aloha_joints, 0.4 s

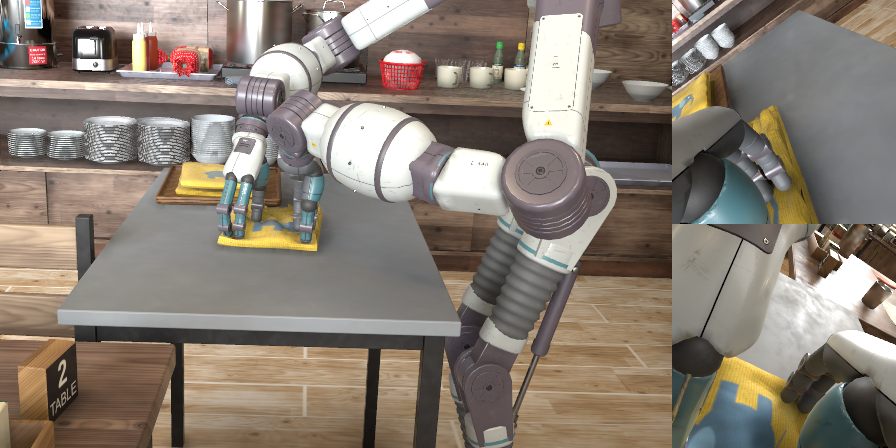R joints 66 31 -86 102 54 -46 3, 547 98 29, 1 -1 -100, 33 94 -1, 86, tips 21 5 153, 30 111 155, 6 111 154. L joints 20 40 -30 117 68 -75 -53, 433 128 29, 1 0 -100, 2 100 0, 56, tips 22 -20 153, 30 -96 154, 6 -96 154. Torso joints 546. Base. Camera 474 1657 487, -6 -96 -28, -100 5 5
[0.343, 0.707, -0.524, 2.039, 1.190, -1.317, -0.928, 0.47, 0.022, -0.020, 0.153, 0.030, -0.096, 0.154, 0.006, -0.096, 0.154, 1.152, 0.533, -1.499, 1.788, 0.946, -0.809, 0.051, 0.72, 0.021, 0.005, 0.153, 0.030, 0.111, 0.155, 0.006, 0.111, 0.154, 0.546, 0.000, 0.000, 0.000]

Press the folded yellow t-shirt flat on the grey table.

[0.355, 0.713, -0.519, 2.066, 1.198, -1.335, -0.901, 0.57, 0.022, -0.014, 0.153, 0.030, -0.102, 0.154, 0.006, -0.101, 0.154, 1.169, 0.539, -1.492, 1.804, 0.978, -0.825, 0.041, 0.58, 0.021, 0.013, 0.153, 0.030, 0.102, 0.155, 0.006, 0.102, 0.154, 0.545, 0.000, 0.000, 0.000]
